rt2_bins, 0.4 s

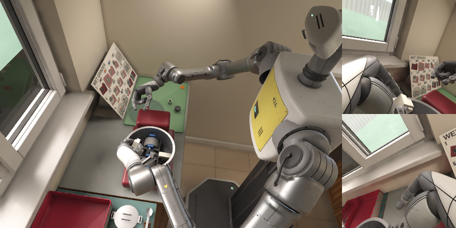R 600 -156 295, -2 90 -43, 97 -9 -23, 16, tips 15 28 135, 17 73 135, 7 47 79, -11 43 71. L 579 42 290, -14 -79 -60, -94 29 -16, 8, tips 16 -33 134, 17 -67 135, 7 -48 68, -11 -47 60. Base. Camera 433 550 1101, 2 -65 -76, -99 -12 8

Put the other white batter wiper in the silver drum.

0 137 89 121 81 103 139 216 128 128 128 128 128 128 128 128 128 128 128 128 126 121 114 172 75 79 255 128 128 128 128 128 128 128 128 128 128 128 128 128 128 128
